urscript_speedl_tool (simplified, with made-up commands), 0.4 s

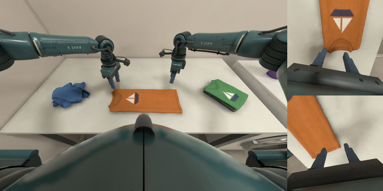R 172 392 439, 0 100 -7, 25 7 97, 53. L -162 391 396, 0 100 -6, -25 -5 -97, 50. Base. Head 0 52. Camera 1306, 0 79 62, 100 0 0

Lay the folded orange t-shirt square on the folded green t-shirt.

right: speedl(in_tool([0.080, -0.016, -0.001, -0.06, 0.04, 0.63]), a=5)
right: rq_move(132)
left: speedl(in_tool([0.076, 0.064, 0.007, 0.04, -0.03, 0.62]), a=5)
left: rq_move(131)
set_base([0.000, 0.000, 0.000])
set_head([0.00, 0.00])
